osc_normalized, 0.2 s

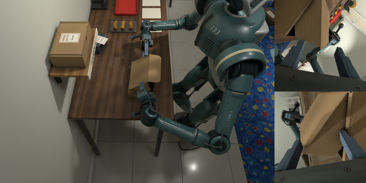R 390 -107 124, 11 97 -23, 13 -24 -96, 74. L 410 137 165, 0 -93 -37, 42 -33 85, 60. Base. Camera 472 731 1078, -2 -54 -84, -100 6 -2

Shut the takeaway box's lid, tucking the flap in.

[0.000, 0.000, 0.000, 0.000, 0.000, 0.000, -0.39, 0.012, -0.036, 0.161, 0.295, 0.342, 0.202, -0.33, 0.000, 0.000, 0.000]
